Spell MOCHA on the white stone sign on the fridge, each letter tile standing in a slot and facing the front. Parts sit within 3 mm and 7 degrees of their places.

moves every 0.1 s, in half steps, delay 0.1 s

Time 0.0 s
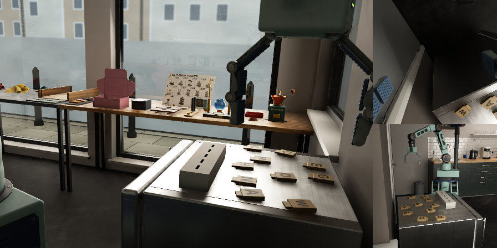C513 R535526347500600501416500554138e451430335

hold
R500494500
R500482500e500482500
R500466500e500464500
R500454500e500456500
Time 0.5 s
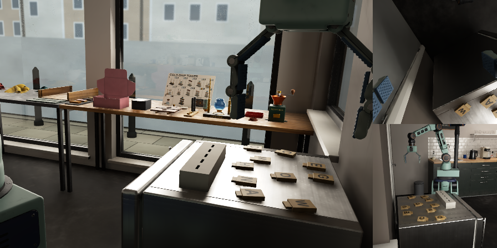C513 R535523347500600500416500554138e451429335

R500448500e498456501
R500452500e498458501
R500462500e500460500
R500474500e504462498
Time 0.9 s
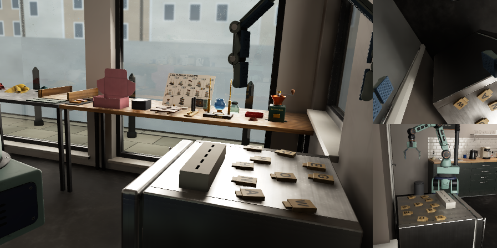C513 R535512347500600500416500554138e451419336

Re504476498
hold
hold
hold
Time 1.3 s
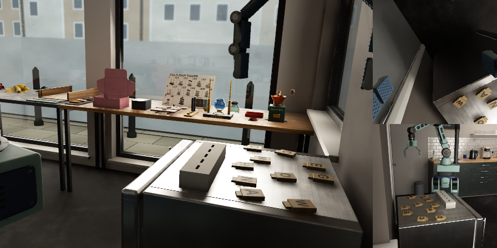C513 R535510347500600500416500554138e452414335

hold
hold
B500501499
B501502498
B501504497
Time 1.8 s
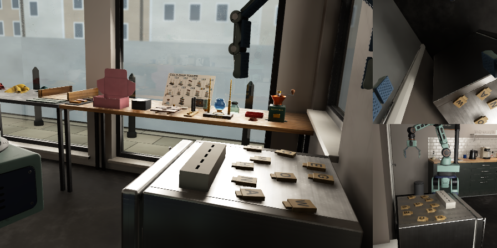C513 R535510347500600501416500554138e451414335

B502506495
B502508493
B503509492
B503511491
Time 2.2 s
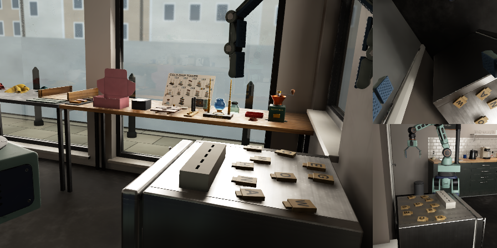C513 R533510347500600501417500556138e450414337

B504513490
B505514488
B505515487
B505517485
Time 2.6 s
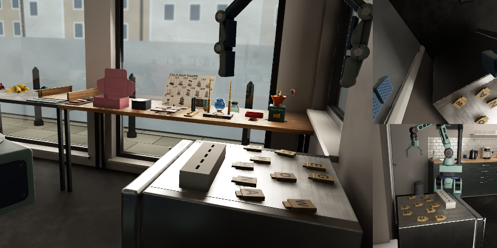C513 R529510348500600501419500559138e446414340

B506518484
B506520483
B507522482
B507523481
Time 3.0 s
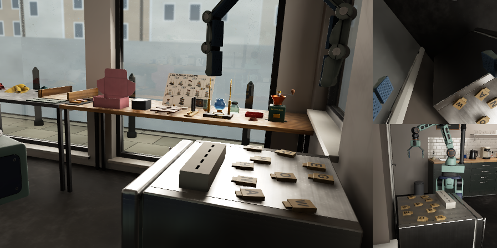C513 R524510349500600501422500562138e441414346

B508524480
B508525478
B509527477
B509528476
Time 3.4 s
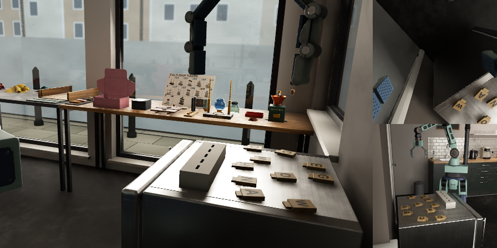C513 R518510352500600501426500567138e434414353

B509529476
B510530474
B510531473
B511532473
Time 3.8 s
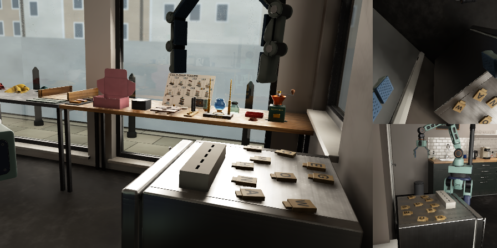C513 R510510355500600501432500573138e427414362

B511534472
B512534470
B511534470
R502500499 B512536470
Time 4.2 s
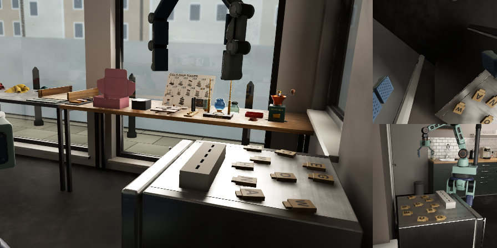C513 R501510359500600501438500579138e420414374

B512537469
B512537468
B513538468
B513537468
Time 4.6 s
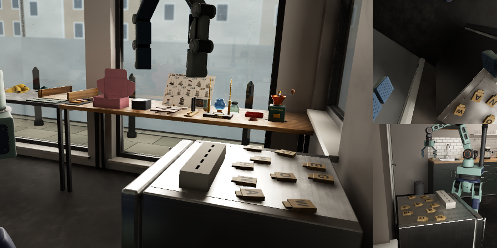C513 R493510365500600501446500584138e413414387

B513539467
B513539466
B513540466
B513539466
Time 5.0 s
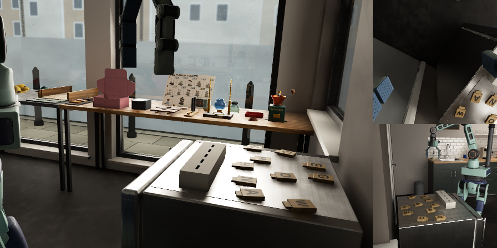C513 R484510372500600501455500589138e407414402

B513540466
B514540466
B514540466
B514540465
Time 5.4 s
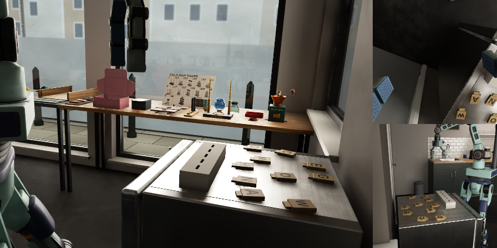C513 R476510380500600501465500594138e403414418

B513540465
B513540466
B513540467
B513540466
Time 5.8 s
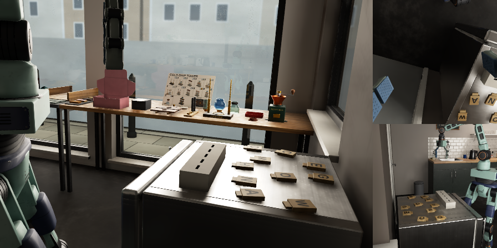C513 R469510388500600501475500597138e400414434

B513540466
B513539467
B513538467
B513537468
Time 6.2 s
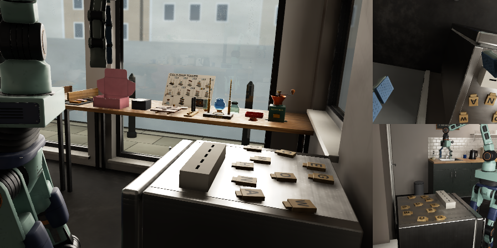C513 R462510398500600500485500599138e398414450

B513537468
B512537468
B512536469
B512535470
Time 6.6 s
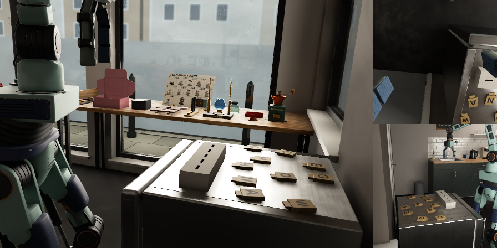C513 R458510407500600500495500600138e399414465

B511535471
B511534472
B511533472
B510531473
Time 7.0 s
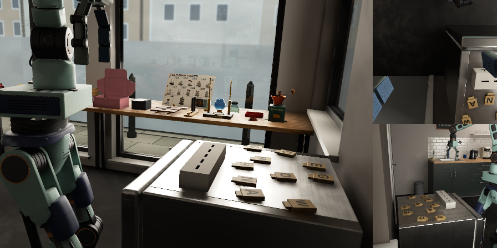C513 R454510416501600500503500600138e401414480

B509530474
B510530475
B510529476
B509526477
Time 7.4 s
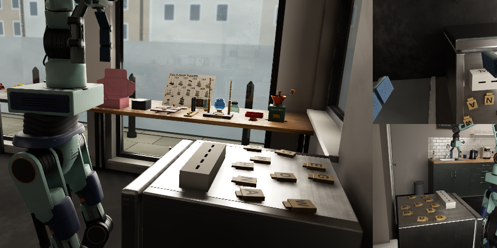C513 R451510424501600500511500599138e404414492

B508525478
B507524479
B507523480
B507522481
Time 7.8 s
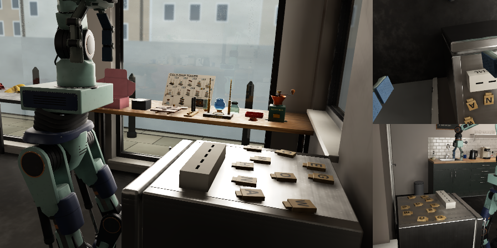C513 R449510431501600500518500598138e407414502

B507521483
B506520484
B506517485
B505515486
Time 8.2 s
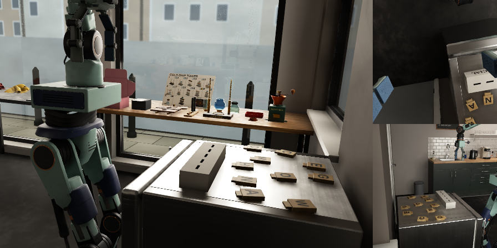C513 R449510436500600500523500597138e410414510

B504514488
B504513490
B504512491
B503510492
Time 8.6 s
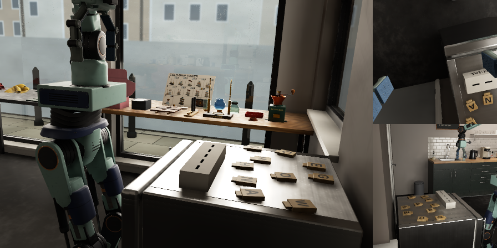C513 R448510440501600500526500596138e412414515

B502508493
B502506494
B501504496
B501503498
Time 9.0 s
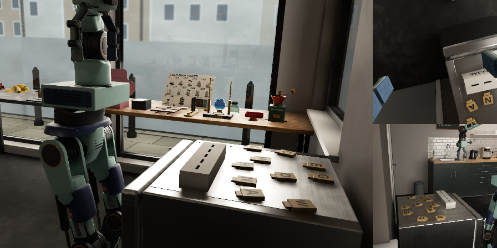C513 R448510442500600500528500596138e413414519

hold
hold
hold
hold
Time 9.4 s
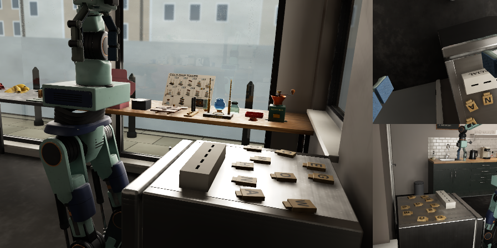C513 R448510442500600500529500596138e414414519

hold
R513506499500512500460
R529512498502524499460
R542518498503534501460
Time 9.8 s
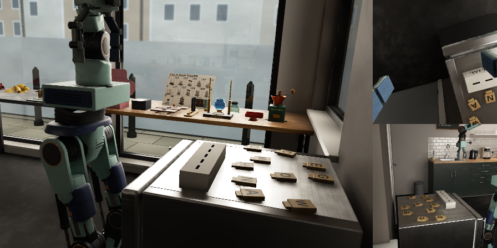C513 R450511442501600500535499594133e414414519

R548522496503544501460
R555526497504554498460
R562528496504560498460
R566530496504562498468
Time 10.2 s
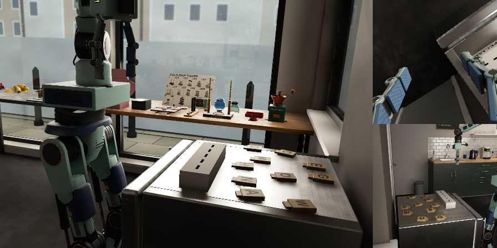C513 R461516442501600503565497576079e417417512

R571532496504564498500
R572534497504564498500
R573536496504564498500
R579538495504564498500
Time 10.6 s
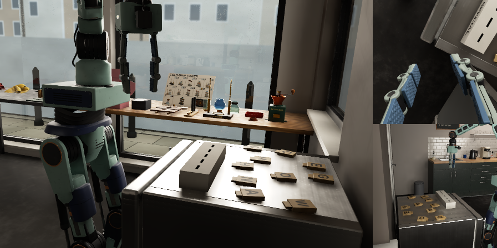C513 R476523441504600505593495537054e424421505

R582540496504564498500e541530466
R583540498504564498500
R585540497504564498500
R584540495504564498500
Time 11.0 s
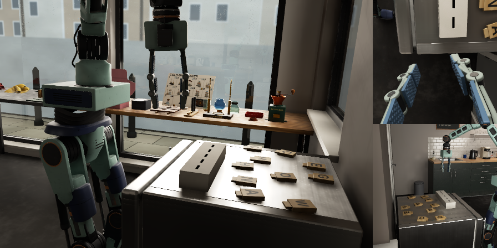C513 R495532440507600506599494488054e434428497

R584542495504564498500
R583544498504564498500
R580544497504562498500
R580544497504564498500
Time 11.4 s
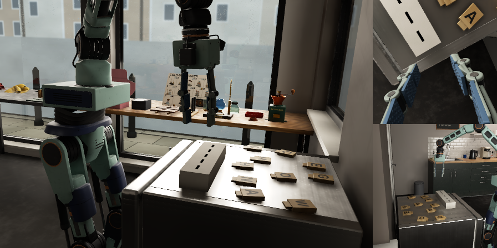C513 R513541440510599506582495444054e447436493

R579544495502564499500
R576542497502564499500
R574542498504564498500e551546497
R573546496504562498500
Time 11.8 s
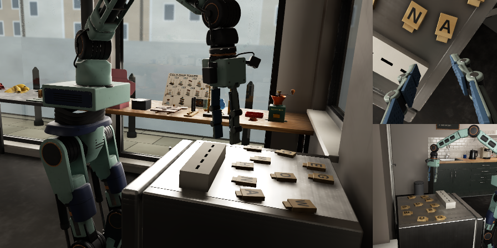C513 R530551439512599504546498411054e461446492

R573548496504560498500
R572552499501552497500
R563550498501538497500
R544544497499522498500
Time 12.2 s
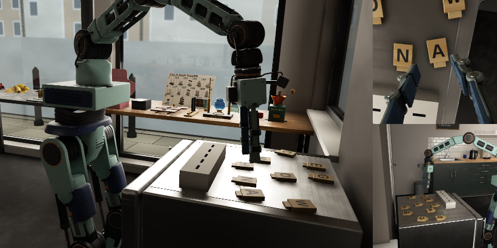C513 R546562439513599501507500400054e473460492

R528538496499510498500
R514522501
hold
R499498498500500500500
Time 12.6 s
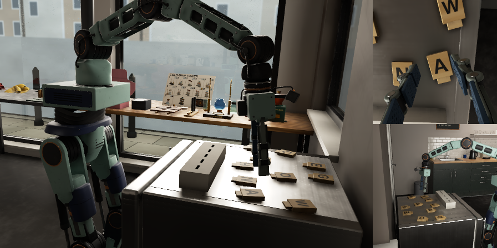C513 R551568438514599500499500400054e479469492

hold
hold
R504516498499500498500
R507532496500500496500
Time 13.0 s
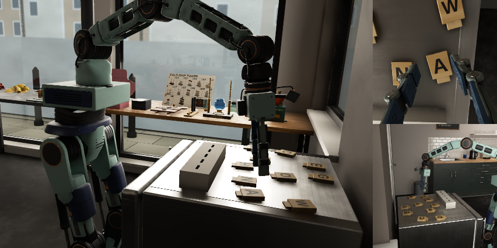C513 R551568438514599500499500400054e479469492

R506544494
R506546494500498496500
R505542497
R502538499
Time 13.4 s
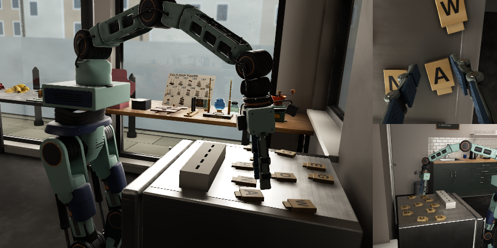C513 R553578437517599500500500400054e479475490

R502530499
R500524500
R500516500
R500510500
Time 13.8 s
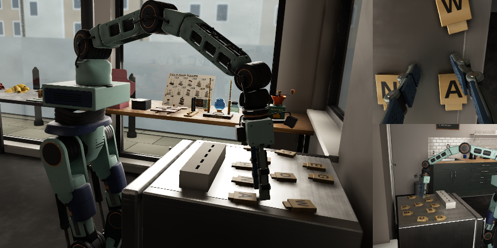C513 R553584437517599500500500400054e480479489

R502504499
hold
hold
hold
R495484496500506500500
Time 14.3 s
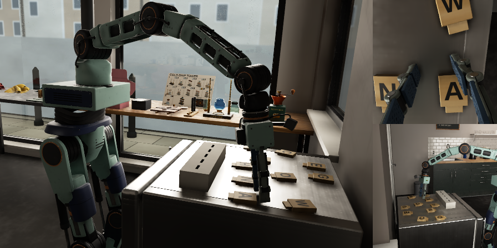C513 R553585437517599500500500400054e480480489

R490470490501510502500
R485460481501516502500
R479464475500520504500
R480474477500518504500
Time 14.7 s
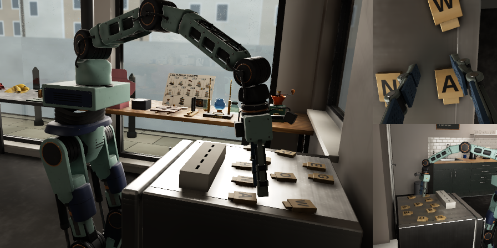C513 R551580435516599499493501400054e479477489

R485490485500514504500
R492498490
R498500496500502500500
hold
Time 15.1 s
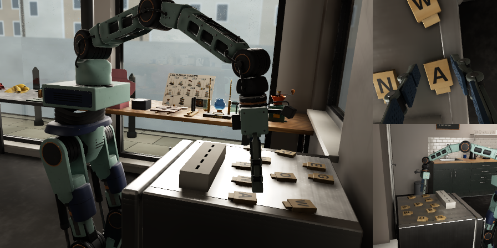C513 R548576431513599498482500402054e479476489

hold
R498516501
R498532501
R498538501
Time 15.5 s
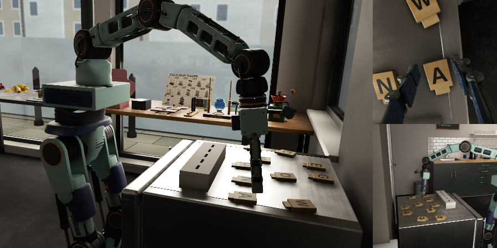C513 R548577431514599498482500402054e479476489

R500530500
R500524500
R500516500
R500508500
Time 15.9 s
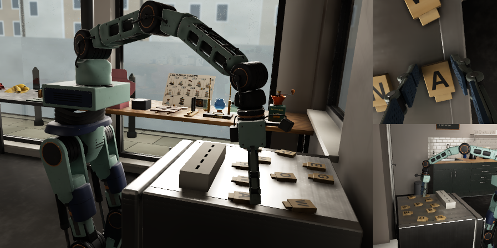C513 R548584431514599498482500402054e480480488

R500502500
hold
hold
R500500500500500500460
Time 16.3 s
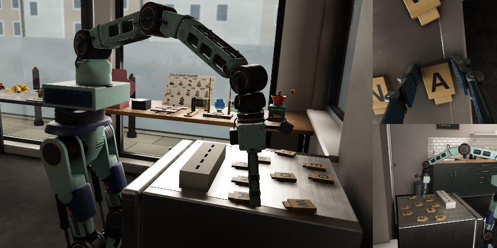C513 R548585431514599498482500402054e480481488

R500500500500500500460
R500500500500500500460
R500500500500500500460
R500500500500500500490
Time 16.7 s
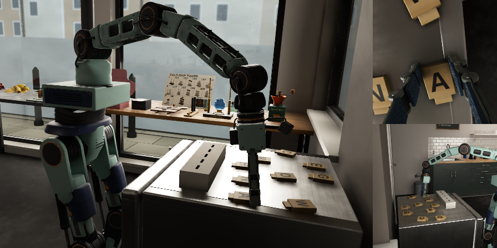C513 R548585431514599498482500402045e480481488

R500500500500500500490
R500500500500500500490
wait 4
R500486500
R498470501499502498500
